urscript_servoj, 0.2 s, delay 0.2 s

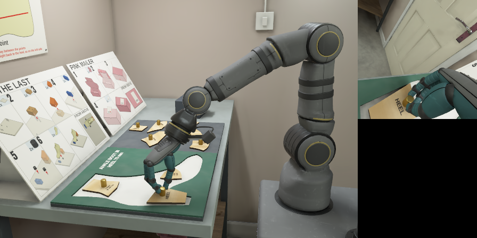R joints -17 -6 6 125 23 27 -30, 399 199 862, -3 3 -100, 80 60 -1, 4, tips 12 29 104, 20 49 106, 5 41 104. Torso joints 387. Base. Camera 179 843 1244, 25 -92 -31, -97 -25 -3
servoj([-0.3005, -0.1084, 0.1119, 2.1886, 0.4089, 0.4725, -0.5226])
rq_move(243)
set_thumb([0.012, 0.029, 0.104])
set_index([0.020, 0.049, 0.106])
set_middle([0.005, 0.041, 0.104])
set_torso([0.387])
set_base([0.000, 0.000, 0.0000])

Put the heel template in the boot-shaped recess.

servoj([-0.2998, -0.0915, 0.0675, 2.1785, 0.5408, 0.5104, -0.5884])
rq_move(255)
set_thumb([0.014, 0.036, 0.103])
set_index([0.019, 0.043, 0.104])
set_base([0.000, 0.000, 0.0001])
